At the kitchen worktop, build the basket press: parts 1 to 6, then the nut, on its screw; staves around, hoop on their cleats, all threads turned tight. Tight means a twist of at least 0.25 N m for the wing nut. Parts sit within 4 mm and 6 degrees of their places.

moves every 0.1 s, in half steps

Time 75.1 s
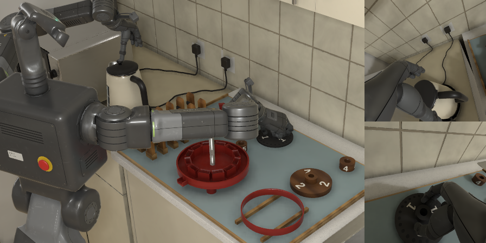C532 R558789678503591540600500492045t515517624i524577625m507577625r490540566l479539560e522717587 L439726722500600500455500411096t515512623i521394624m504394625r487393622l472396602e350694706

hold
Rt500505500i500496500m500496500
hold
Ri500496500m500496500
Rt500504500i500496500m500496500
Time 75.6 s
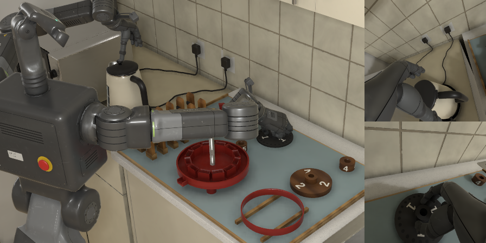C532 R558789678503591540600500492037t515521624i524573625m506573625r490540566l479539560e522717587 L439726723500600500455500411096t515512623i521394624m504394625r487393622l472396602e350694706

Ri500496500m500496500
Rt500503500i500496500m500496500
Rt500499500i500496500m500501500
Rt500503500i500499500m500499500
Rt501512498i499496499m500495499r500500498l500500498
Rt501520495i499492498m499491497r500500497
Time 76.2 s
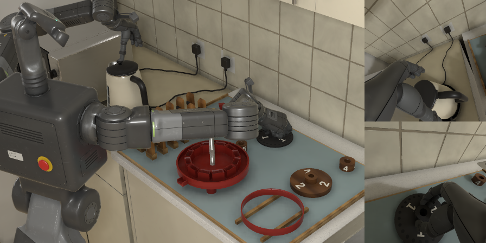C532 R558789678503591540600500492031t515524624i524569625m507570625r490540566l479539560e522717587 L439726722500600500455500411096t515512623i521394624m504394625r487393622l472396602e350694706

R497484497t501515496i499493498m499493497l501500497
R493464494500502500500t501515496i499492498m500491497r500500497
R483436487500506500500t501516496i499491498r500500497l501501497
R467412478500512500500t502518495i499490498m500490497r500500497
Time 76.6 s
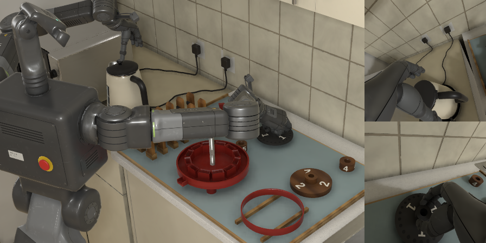C532 R558784677504592540599500490029t514525624i524568625m506570625r490540562l479540556e523715585 L439726723500600500455500411096t515512623i521394624m504394625r487393622l472396602e350694706

R450400463500518500500t503521494i499489497m499489496r500500497l500500498
R438402454500522500500t503522493m499488496r500500497l500500498
R433408450500524500500l500500498
R432416448500526500500r500501498l500501498
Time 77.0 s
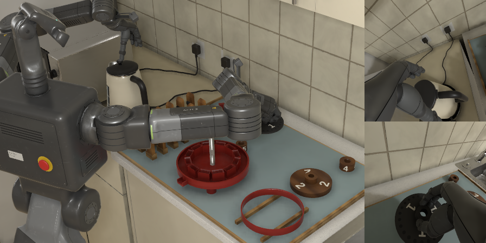C532 R547766669509592539597500476028t514525624i524568625m506569625r491540559l479540553e523710578 L439726722500600500455500411096t515512623i521394624m504394625r487393622l472396602e349694706

R431416450500526500500e499472487 Le506500500
R430414447500528500500
R430412447500528500500t504522494r499501499l500501499
R430416447498526499500
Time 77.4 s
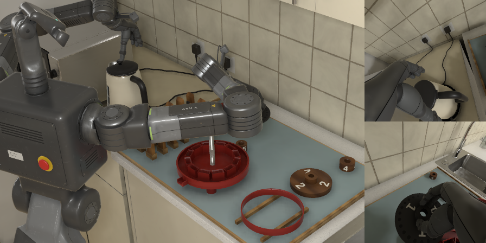C532 R535750659517591537591500458028t514525624i524568625m506569625r490541557l479541552e523705576 L439726723500600500455500411096t515512623i521394624m504394625r487393622l472396602e350694706

R433420450498524499500
R441432459500522500500r500501499e497466510
R448440463499520502500e490434507
R444448462499522502500e482406505
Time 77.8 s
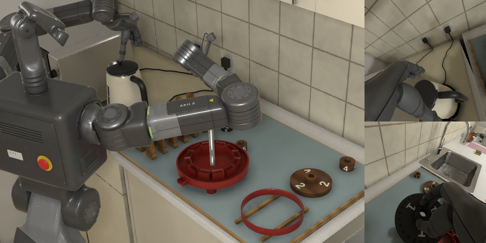C532 R523737650522591534584500445028t515525624i524568625m506569625r490542556l478542551e522698577 L439726723500600500455500411096t515512623i521394624m504394625r487393622l472396602e350694706

R433450450498526499500e472388503
R423460441498530499500e467392505
R422482439498532499500e470416510
R430506445499528502500e477448516
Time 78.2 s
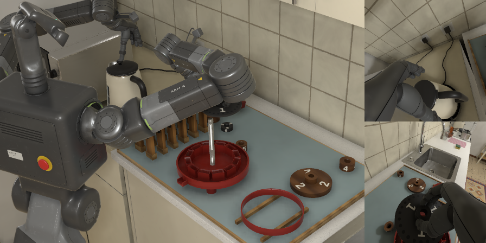C532 R510731639528591529572500430028t515525624i524568625m506569625r490543556l478542551e517678578 L439726722500600500455500411096t515512623i521394624m504394625r487393622l472396602e350694706

R451524461499520502500e486476519
R471526477499512502500
hold
R495502496
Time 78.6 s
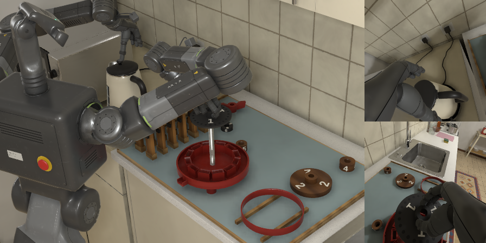C532 R504736633530592526565500424028t515525624i524568625m506569625r490543556l478542551e515675580 L439726723500600500455500411096t515512623i521394624m504394625r487393622l472396602e350694706

hold
R494494498
hold
R496498501498500501500
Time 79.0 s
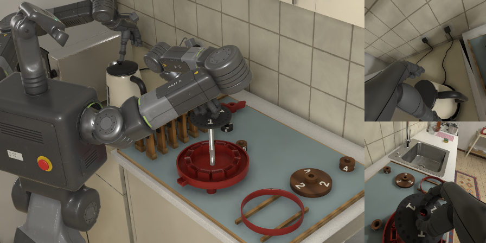C532 R504736633530592526565500424028t515525624i524568625m506569625r490543556l478542551e515675581 L439726722500600500455500411096t515512623i521394624m504394625r487393622l472396602e350694706

R495506503497500503500
R496512501
R496516499
R497534497
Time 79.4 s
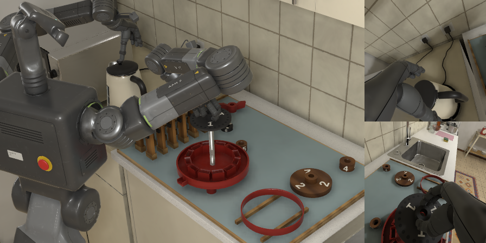C532 R504739634529593525565500424028t515525624i524568625m506569625r490543556l478542551e516677582 L439726723500600500455500411096t515512623i521394624m504394625r487393622l472396602e350694706

R496556499
R496576499
R496586499e507530535
R497590497
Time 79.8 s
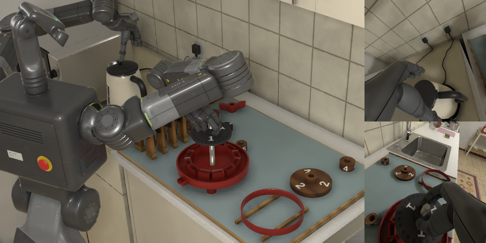C532 R504754634529592525564500424028t515525624i524568625m506569625r490543556l478542551e518682587 L439726723500600500455500411096t515512623i521394624m504394625r487393622l472396602e350694706

R497592497
R497590497
R496584499
R496564499
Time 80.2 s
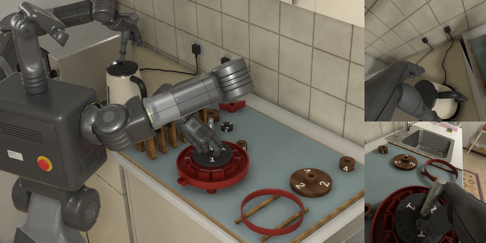C532 R504773634529592525565500424028t515525624i524568625m506569625r490543556l478542551e519691595 L439726723500600500455500411096t515512623i521394624m504394625r487393622l472396602e350694706

R494544498
R496520499e499508512
Re499500504
hold
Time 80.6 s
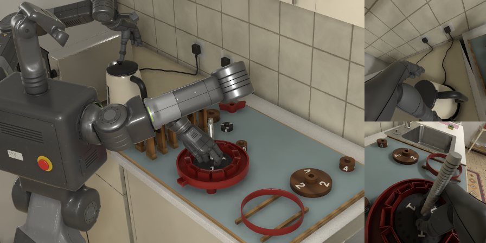C532 R504780634529592525565500424028t515525624i524568625m506569625r490543556l478542551e519694599 L439726723500600500455500411096t515512623i521394624m504394625r487393622l472396602e350694706

hold
R497494497
hold
R496496499t503519495i498491498m500490497
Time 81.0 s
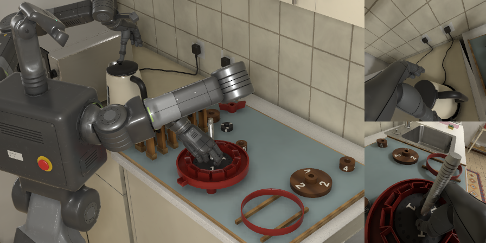C532 R504780634529593525565500424028t515525624i524568625m506569625r490543556l478542551e519694598 L439726722500600500455500411096t515512623i521394624m504394625r487393622l472396602e350694706

R496496499t501508498i499496499m500496499
Rt500499500i500501500m500501500
Rt500499500
Rt500499500i500502500m500502500
Rt500498500i500502500m500502500
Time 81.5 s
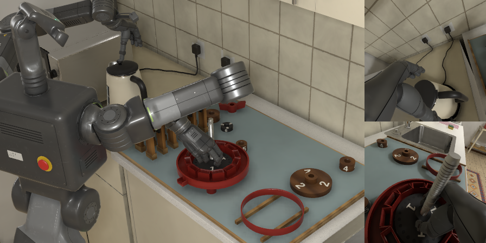C532 R504780634529592525565500424032t515523624i524570625m506571626r490543556l478542551e519694598 L439726722500600500455500411096t515512623i521394624m504394625r487393622l472396602e350694706

Rt500496500i500504500m500504500r500500501
Rt500491500i500509500m500509500r500498503l500498504
Rr500498506l500499503
Ri500506500r500499504l501497504
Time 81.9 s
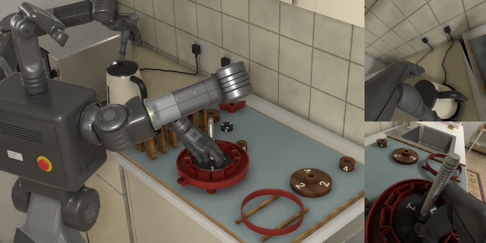C532 R504780634529593525565500424048t515515624i524578625m506579626r490541559l478540554e519694598 L439726723500600500455500411096t515512623i521394624m504394625r487393622l472396602e350694706

Rl501499504
Rr500500502l500499504
R498496499
R498480499r500500502l500500502
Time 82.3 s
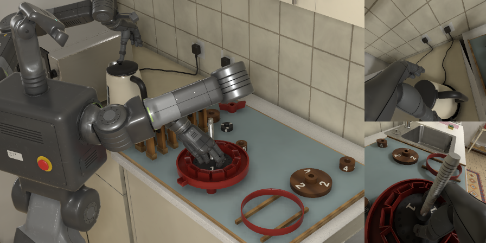C532 R504780634529593525565500424052t515513624i524580625m506580626r490540563l478539558e519694598 L439726723500600500455500411096t515512623i521394624m504394625r487393622l472396602e350694706

R498458499r500500502
R498432499r500500502
R501414498r500500502e496456463
R505394495500502500500e496448447
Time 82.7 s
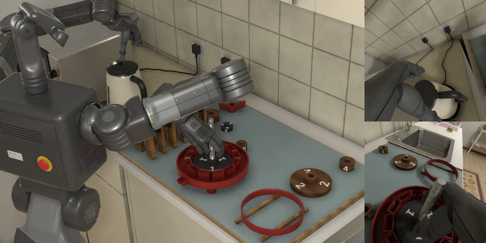C532 R504768634529593525565500424052t515513624i524580625m506580626r490540565l478539559e519689593 L439726722500600500455500411096t515512623i521394624m504394625r487393622l472396602e350694706

R512384495500504500500e494452440
R516380494500504500500e492460438
R522382494500506500500e491466442
R543406487501510498500
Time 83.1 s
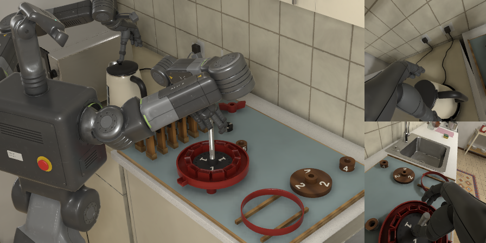C532 R508745632529593524563501422052t515513624i524580625m506581626r490541566l478539559e517680580 L439726722500600500455500411096t515512623i521394624m504394625r487393622l472396602e350694706

R568438479499514498500
R591486471499520498500e508526440
R598526469501522498500e510538449
R600548468501522496500e510546457
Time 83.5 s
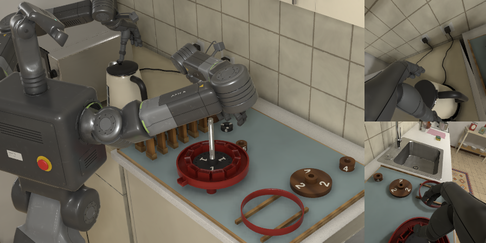C532 R524740628532593521553501415052t515513624i524580625m506580626r490541566l478539560e519684568 L439726723500600500455500411096t515512623i521394624m504394625r487393622l472396602e350694706

R598554467501520496500e508546465
R600554470501520496500e509556474
R600552470501522496500e510560478
R598554467499522498500e509558484
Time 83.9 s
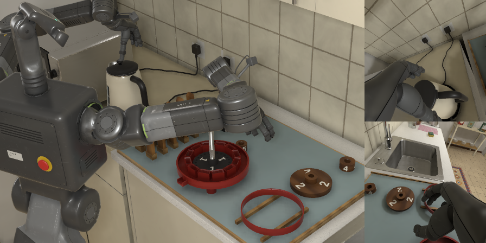C532 R545751622535592516540500408052t515513624i524580625m506580626r490541566l478539560e521695562 L439726722500600500455500411096t515512623i521394624m504394625r487393622l472396602e350694706

R600554468499522498500e506544493
R600554470501520496500e505534504
R598554469501520496500e505522512
R591562471501520496500e506520522
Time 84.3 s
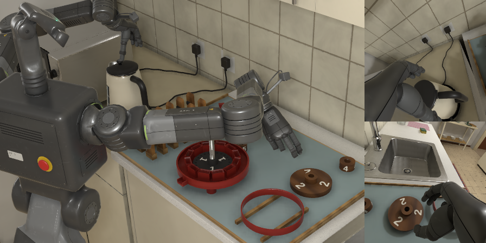C532 R565762615538592510526500404052t515513624i524580625m506580626r490541566l478539560e522702562 L439726722500600500455500411096t515512623i521394624m504394625r487393622l472396602e350694706

R579570476501516496500e508524531
R554574486501510496500
R525566492501506498500
R505544497
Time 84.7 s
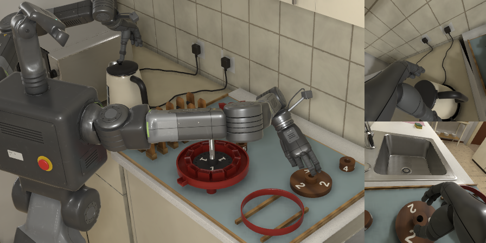C532 R577777612540592507518500402052t515513624i524580625m506581626r490541566l478539560e523706568 L439726723500600500455500411096t515512623i521394624m504394625r487393622l472396602e350694706

hold
R496500499
hold
hold
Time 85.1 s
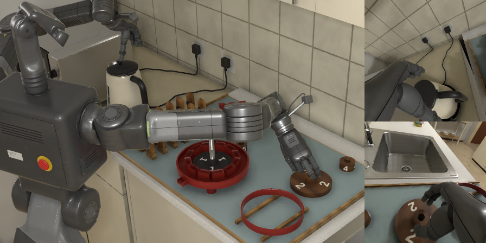C532 R577779612540591507517500402052t515513624i524580625m506581626r490541566l478539560e523706569 L439726722500600500455500411096t515512623i521394624m504394625r487393622l472396602e350694706

R498512501
R497526503
R498534501
R498530499
